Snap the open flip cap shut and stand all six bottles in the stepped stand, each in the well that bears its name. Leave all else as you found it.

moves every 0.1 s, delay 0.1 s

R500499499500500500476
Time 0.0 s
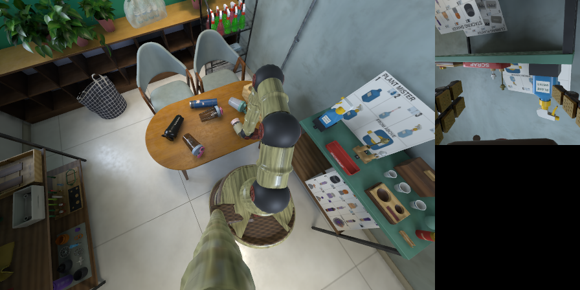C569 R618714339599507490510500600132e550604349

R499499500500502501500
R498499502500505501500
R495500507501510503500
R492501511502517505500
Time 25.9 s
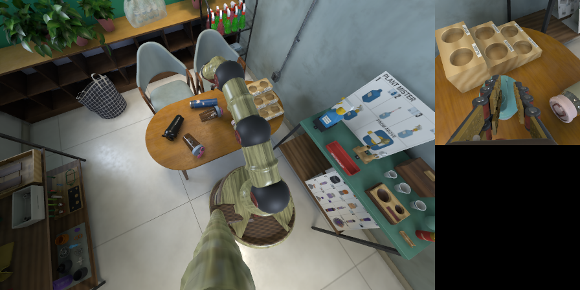C569 R537716428572569499499500400020e515602350

R501505498
R501507498
R502508498
R502509498
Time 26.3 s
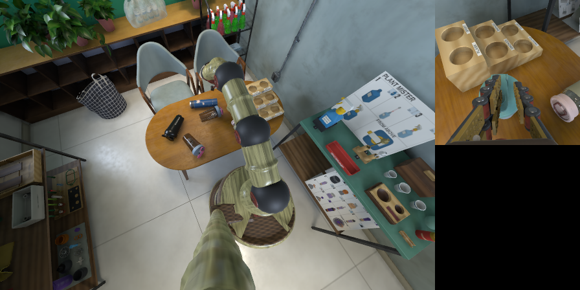C569 R536717428572569500499501400020e514603351

R502510497
R503512496
R501499499500500500500
hold
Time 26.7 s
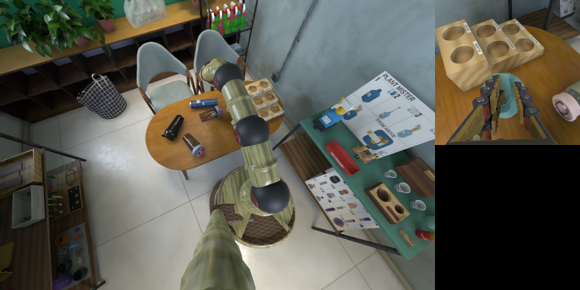C569 R536718429573569501499502400020e514605352

R502498499
hold
hold
hold
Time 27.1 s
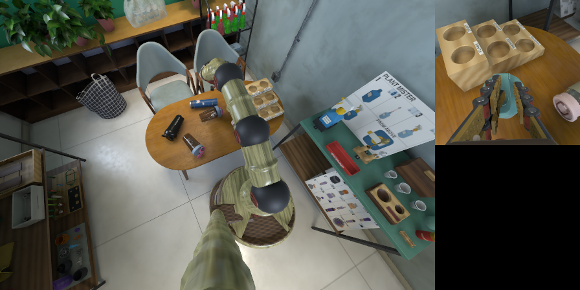C569 R536718429573568501499502400020e514604350

hold
R501495498
R501490498500500500540
R498481497498497500540
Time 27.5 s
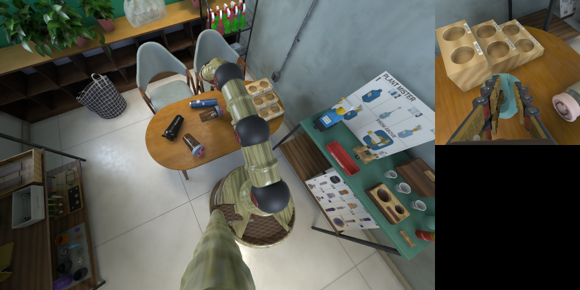C569 R536717428573569501499502400020e514603350

R494477495496494501540
R488480492492489501540
R482489489489484500540
R475498486486479499540
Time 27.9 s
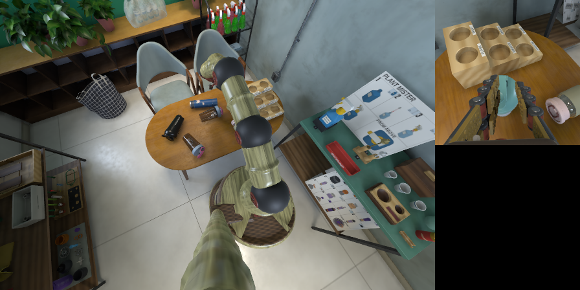C569 R533710426572569503509495401030e513595347

R471502485484477498540
R470504483483476498540
R470503483483475498540
R471503483484475498540
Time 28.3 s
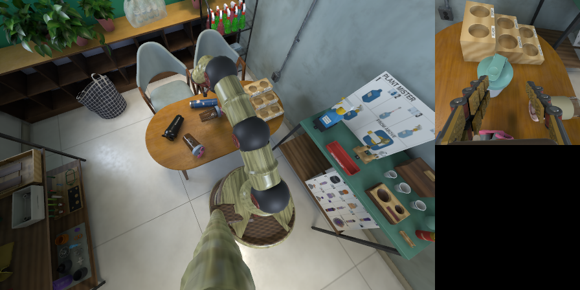C569 R521711420571569512541473413065e506591342

R471503483484476497540
R470504483484476496540
R470504484484475496532
R470504483484475496500
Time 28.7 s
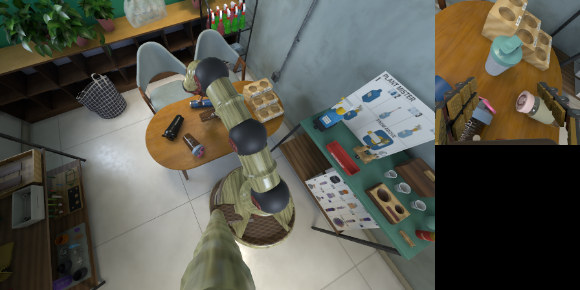C569 R508713413569569522567452443100e498588336

R470504483484476495500
R470504483485476494500
R470503483485476494500
R469503483485475494500
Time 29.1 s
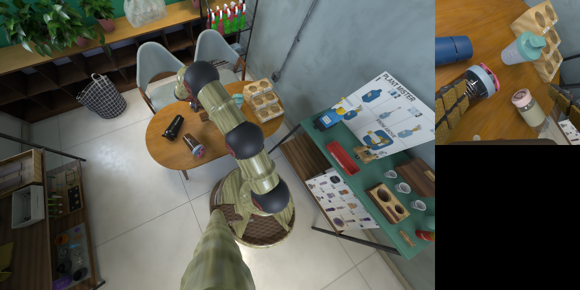C569 R494715406565570530576437485123e491586330

R469503484486475493500
R470504483486475493500
R470504483486476492500
R470503483487476492500
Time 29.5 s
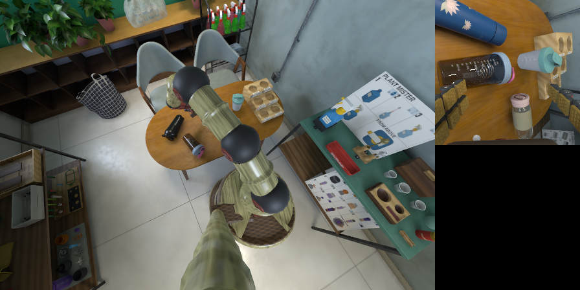C569 R480718399559571538566430528123e484585324

R470504483487475491500
R470503484487475491500
R470504483487475491500
R470504483488475490500
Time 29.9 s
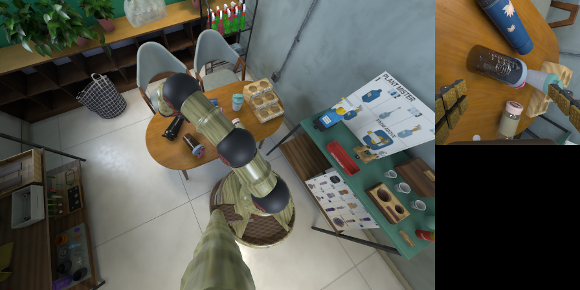C569 R467720392553572545538432562123e477586318

R470504483489475490500
R469503483489475490500
R470503483489475489500
R470504483489474489500
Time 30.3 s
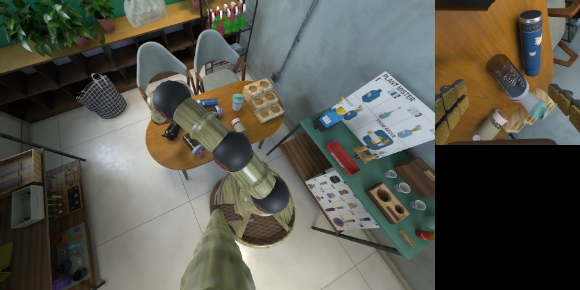C569 R453722385546572552500442581123e471586312

R470504483490474488500
R470503483491475488500
R469504483491475488500
R469504483491475488500
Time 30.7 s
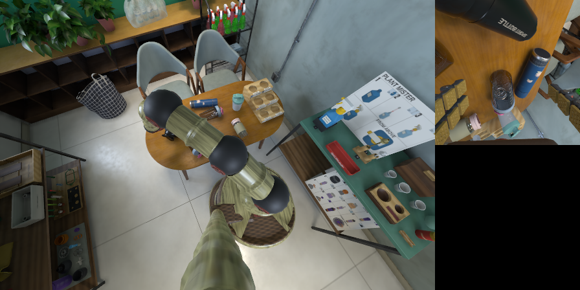C569 R440725378539573557458459581123e465588306

R470503483491474487500
R470503483492474487500
R471503484493475488500
R474503485494477489500
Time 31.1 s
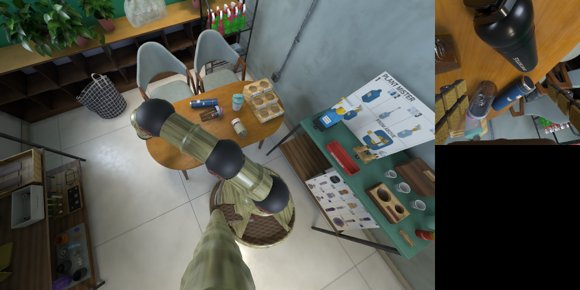C569 R426727371530573561423481561123e460590300

R478502488495480490500
R486500491497486493500
R492499494498492496500
R497499497
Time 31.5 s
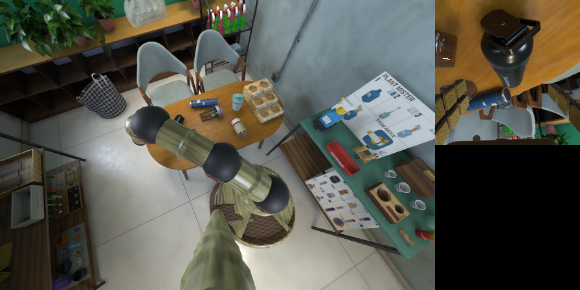C569 R416729366523574563407498537123e458592296

R500499499500499500500
hold
hold
R501502499499500501500
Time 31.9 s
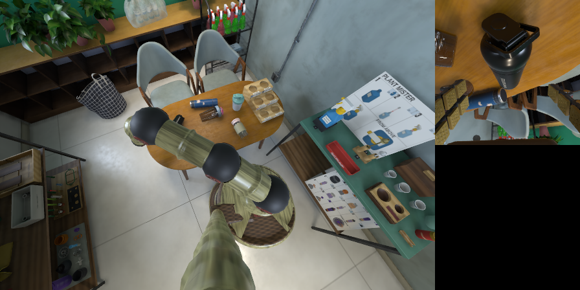C569 R415729365523574563406500533123e457592295

R500507499498499501500
R500515499
R500522499499499500500
R501528499
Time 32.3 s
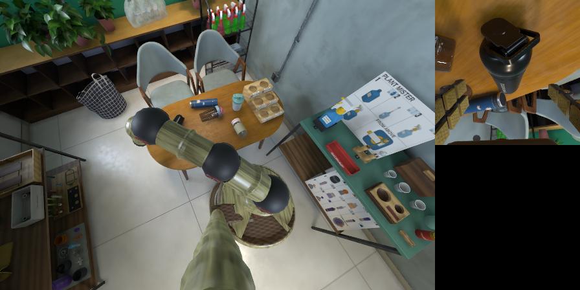C569 R415733365521575562405500533123e456595296

R501530499
R501529499
R501525499
R501518499
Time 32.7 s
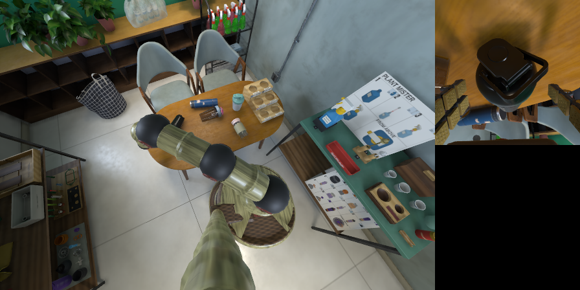C569 R415746365522576562405501532123e454606297

R501510499
R501503499
hold
hold
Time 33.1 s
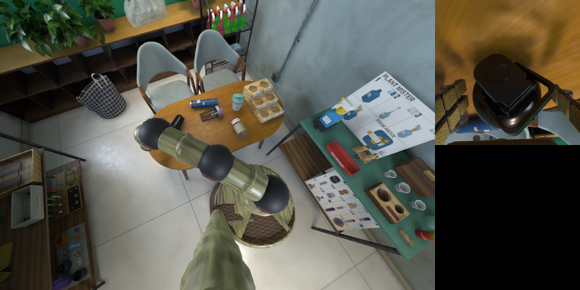C569 R415752365521576562405500532123e453611298

R501498499500500501460
R501498499500500501460
R501498500500500500460
hold
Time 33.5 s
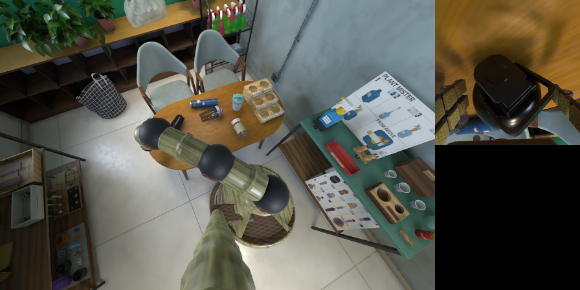C569 R415752365521576562405500532122e453611298

R501498499500500500460
R501497499500500500460
R501497499500500500460
R501498499501500500460
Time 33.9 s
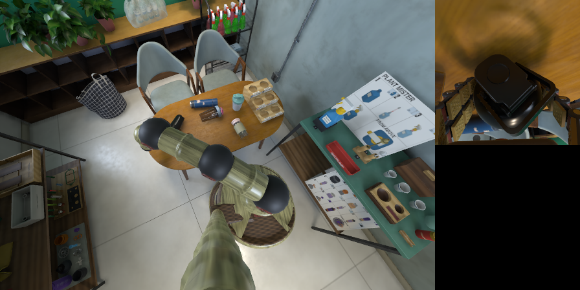C569 R415752365521576562405500532097e453611298

R501498500501500500490
R501498499500500500490
R501498500500500500490
hold
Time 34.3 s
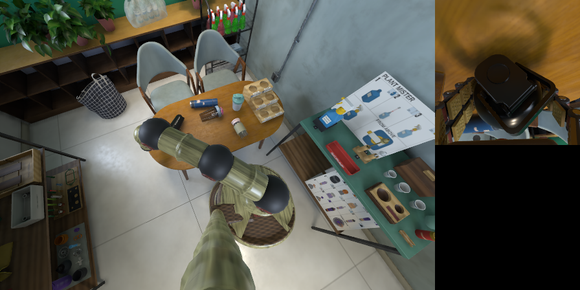C569 R415752365521576562405500532096e453611298

hold
R501498499
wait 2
R501488499
R501478499
R501470499
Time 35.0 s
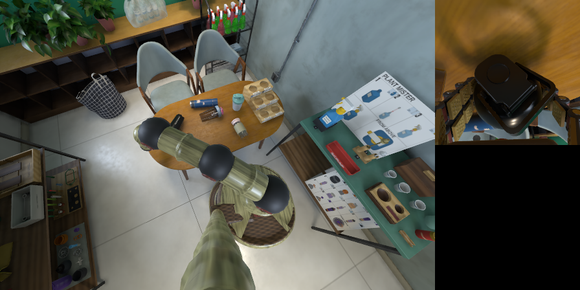C569 R415750365521576562405500532096e453610298

R502469499500500500500
R501473500
R501480500
R501490499
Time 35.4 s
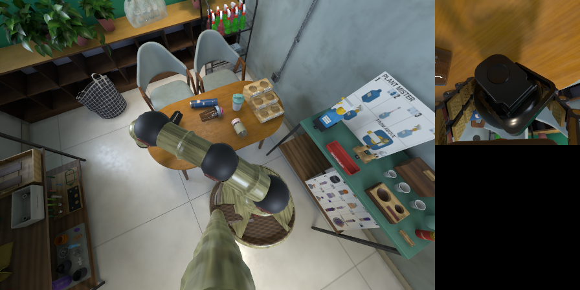C569 R415739365521576562405500532096e455600297

R500495499
hold
hold
R505494502501501502500
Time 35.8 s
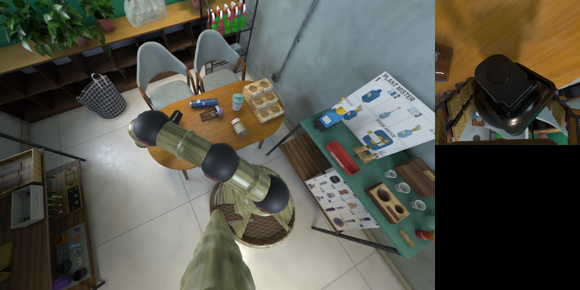C569 R415737365521576562405500532096e456598296

R511490505502503503500
R519483509502506506500
R527477514503508508500
R534472519504510510500
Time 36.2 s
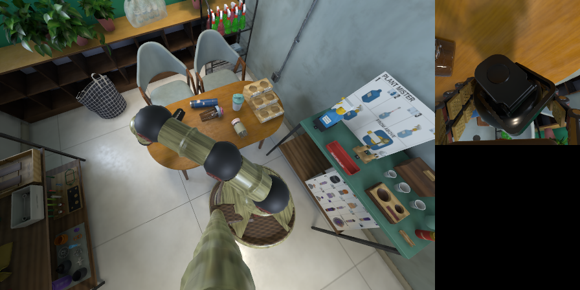C569 R421733368519576562408493538096e459594298

R540469521504512511500
R542468523504513511500
R542467523504513511500
R542468523504513512500
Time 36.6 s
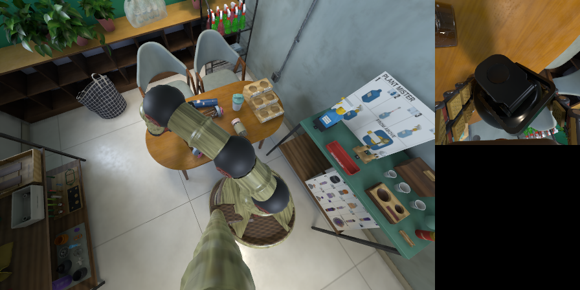C569 R437720378518576563418475552096e470580303

R542467523504512512500
R542468522504512512500
R542468522504513512500
R542468523504513511500
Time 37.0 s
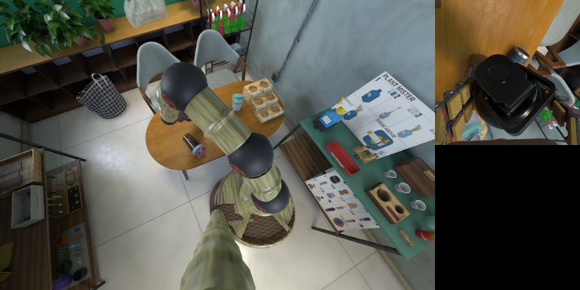C569 R454707388514575564436458564096e485567306

R541467523504512511500
R542468522503512512500
R542467523503512513500
R543468523503512512500
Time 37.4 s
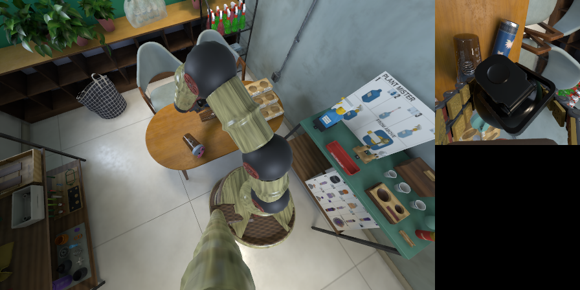C569 R472694398512575565458445572096e500557307

R542470522503513512500
R541475522503513512500
R542480523503512512500
R542487523503512512500
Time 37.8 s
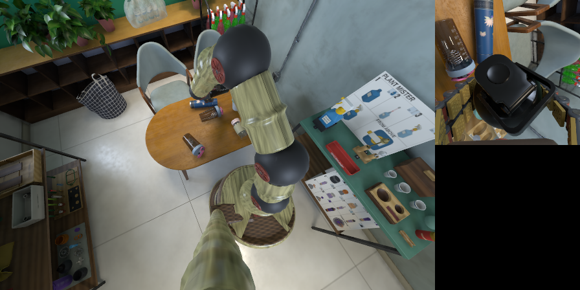C569 R489683409510575566483436575096e515549307

R542491523503512512500
R542495522503512512500
R542495522503512512500
R542496521502512513500
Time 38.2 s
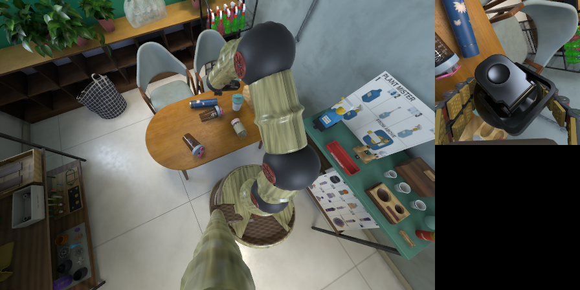C569 R507681419508574566510433574096e526549308

R542495522502512513500
R543496522502512512500
R542496522502512512500
R542496522502512513500
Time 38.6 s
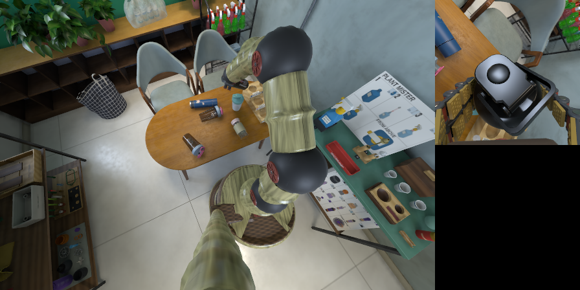C569 R525680430505574567536436568096e535552311

R542495522502512513500
R542496522502512513500
R542496522502511512500
R542496522501511512500
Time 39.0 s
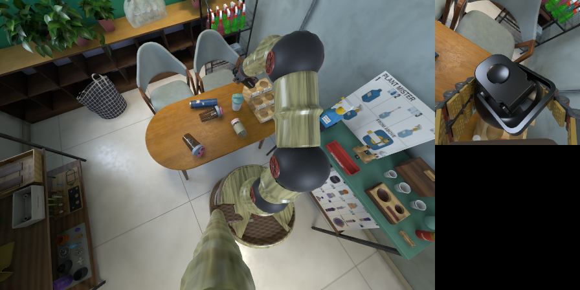C569 R542679440502574568560445558096e544557314

R542495522501512513500
R542497522501512513500e522509521
R542496523501512513500
R543495522501512513500
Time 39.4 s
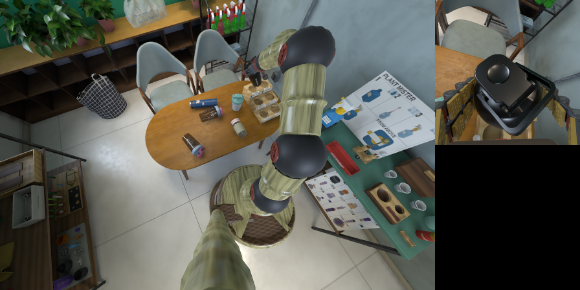C569 R560678450500574568578458546096e553559321

R542496522501512513500
R541499522501512512500
R541503522501512512500
R541512522501512513500
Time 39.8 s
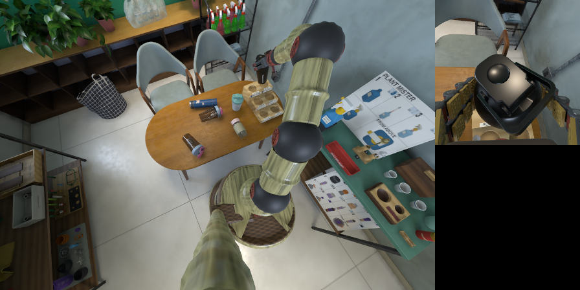C569 R578678460497573568592476530096e563562330

R539519522500512513500
R534524519500510511500
R528523515501509509500
R519517510501507507500
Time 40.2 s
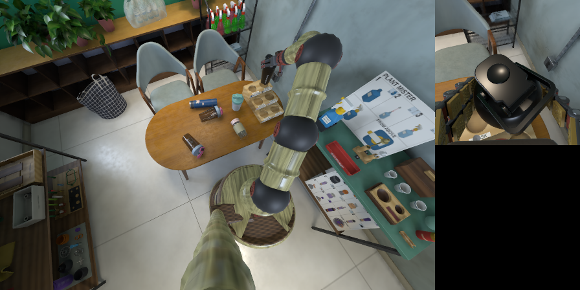C569 R594688470494573568599494515096e573573339

R510508505501504504500
R503502501
R500499498
R499498498500500500500
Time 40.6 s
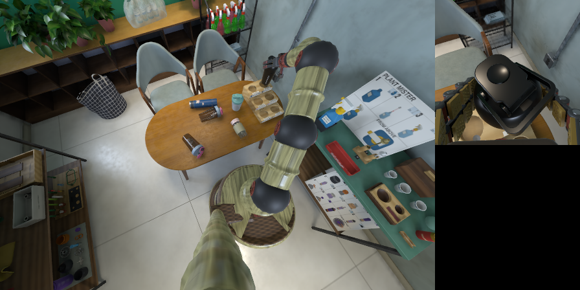C569 R598692472494572569600499509096e577580342

hold
hold
hold
hold
R498497497
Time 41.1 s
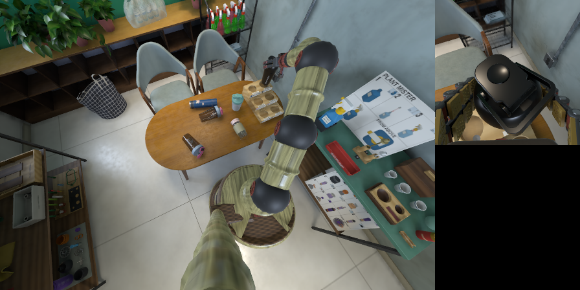C569 R598692473494573568600500509096e578581342

R497498497
hold
hold
hold
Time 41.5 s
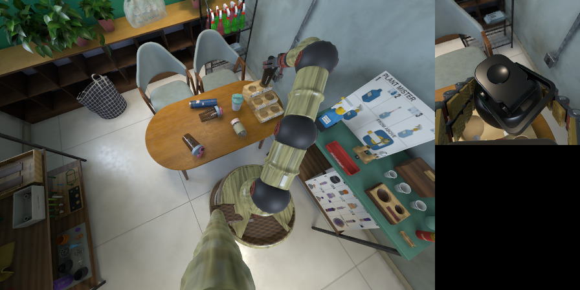C569 R598692472494573568600500509096e577580342

R499498498500500501500
R499500497
R499503497
R499504498
R499504498
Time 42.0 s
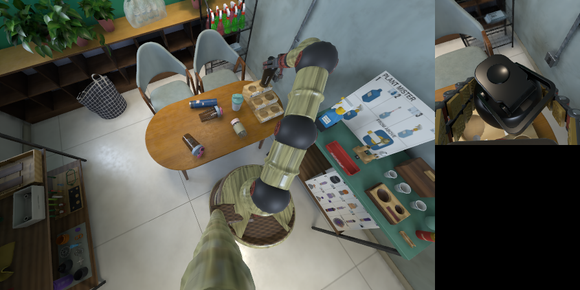C569 R598694472493573568600501509096e578581342

R499504498
R499503497
R499503497
R499503498
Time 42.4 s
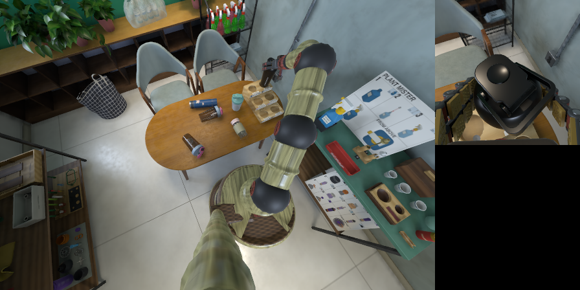C569 R598696472493573568600501509096e578583343

R499504498
R499503498
R499503498
R499503498
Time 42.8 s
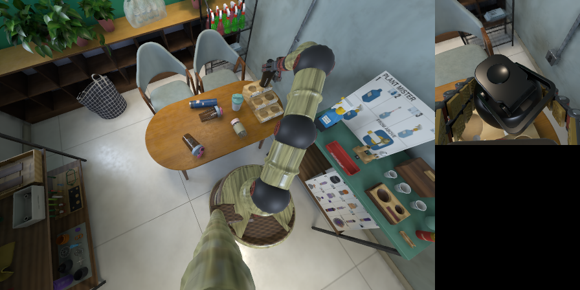C569 R598699472493573568600501509096e578584344

R499504498
R500504498
R500504497
R499504497
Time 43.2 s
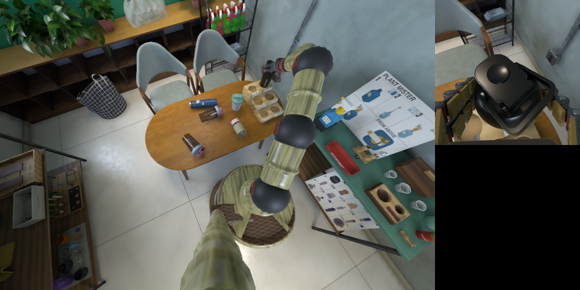C569 R598701472493573568600501509096e578586344

R499504497
R499506498
R499498498
hold
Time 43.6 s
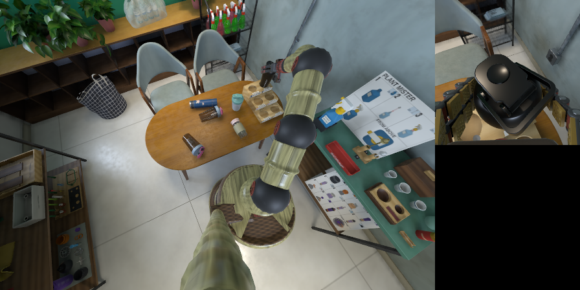C569 R598702473493572569600501509096e579587345

hold
hold
hold
hold
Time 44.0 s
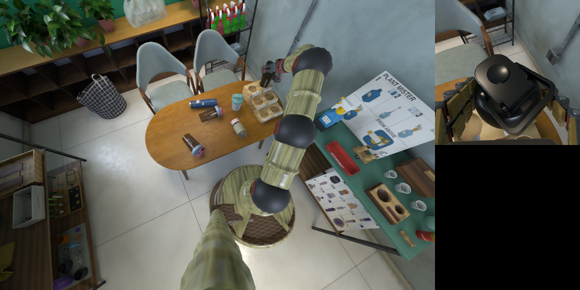C569 R598702472493573568600501509096e579587345

R500499498500500500514
hold
hold
hold
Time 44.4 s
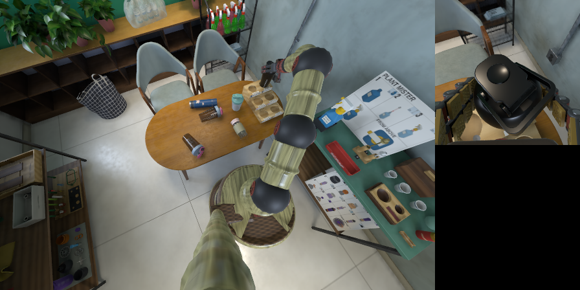C569 R598702472493573568600501509096e579587345

hold
hold
hold
hold
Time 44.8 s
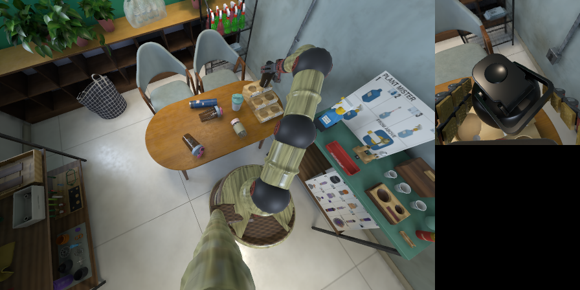C569 R598702472493573568600501509110e579587345

R499498497
R499497493
R500497488
R501496477
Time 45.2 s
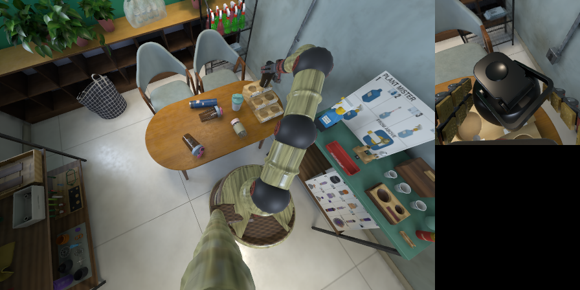C569 R598702471493573568600501509110e579586344

R502495467
R498494461500502500500
R492495460500505501469
R482498466498510503500
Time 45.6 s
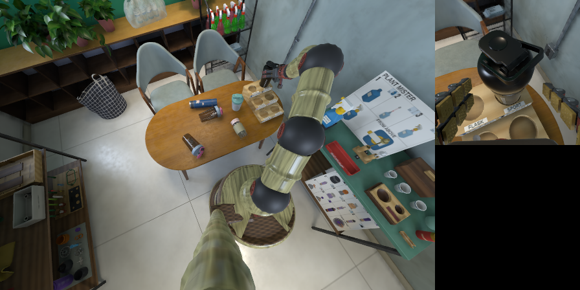C569 R598700457495572569600501507110e578579337

R472501475496514505500
R461503485495516506500
R453505491495517507500
R450504493495516507500
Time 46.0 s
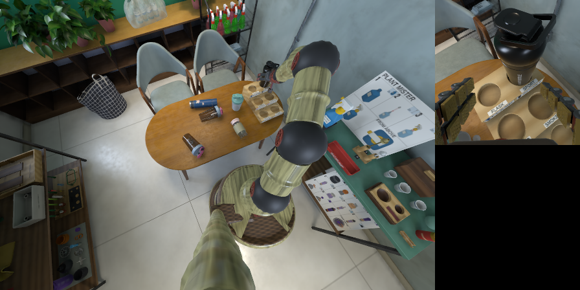C569 R586701449503576565598509485100e569573332

R451504493495514507500
R452504493495512507500
R451505493495512506500
R451505493494512507500
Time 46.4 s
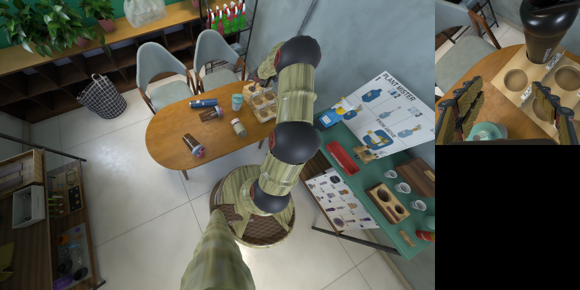C569 R566703446508581558592517464079e557571333

R451504493493512508500
R452505492492512509500
R451506492492513510500
R451506492492513512500
